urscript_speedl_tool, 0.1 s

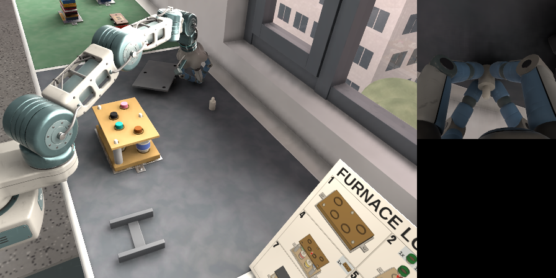R -1 642 1126, 21 91 35, -35 -26 90, 18, tips 0 -18 156, 19 0 157, 0 19 156, -18 0 157. Base. Camera 667, 4 64 76, 100 -6 0

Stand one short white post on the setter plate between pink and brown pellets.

speedl(in_tool([-0.013, 0.012, -0.179, 0.02, -0.01, 0.04]), a=5)
rq_move(250)
set_thumb([0.000, 0.000, 0.000])
set_index([0.000, 0.000, 0.000])
set_middle([0.000, 0.000, 0.000])
set_ring([0.000, 0.000, 0.000])
set_base([0.000, 0.000, 0.00])
